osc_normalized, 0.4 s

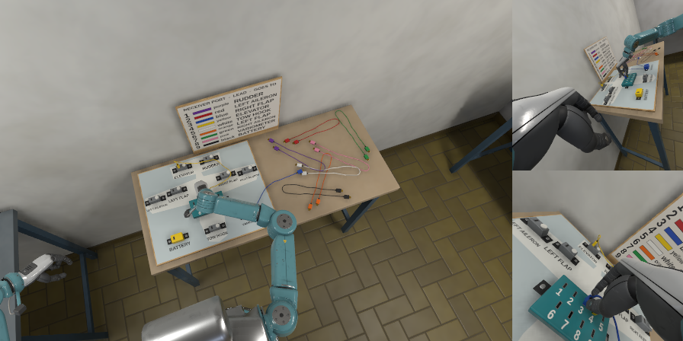R 635 -109 77, 0 0 -100, 100 0 0, 2, tips 15 34 124, 16 59 126, 6 44 74. L 470 392 242, -4 -31 -95, -76 63 -17, 15, tips 15 -26 124, 15 -68 125, 7 -44 74. Base. Camera 95 -180 1356, 41 -12 -90, -33 -94 -2

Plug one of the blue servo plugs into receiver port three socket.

[0.001, -0.002, -0.023, 0.000, 0.000, 0.000, 0.99, 0.007, 0.045, -0.016, 0.009, -0.051, -0.017, 0.002, 0.000, -0.023, 0.000, 0.000, 0.000, 0.000, 0.000, 0.000, 0.69, 0.000, 0.000, 0.000, 0.000, 0.000, 0.000, 0.000, 0.000, 0.000, 0.000, 0.000, 0.000]
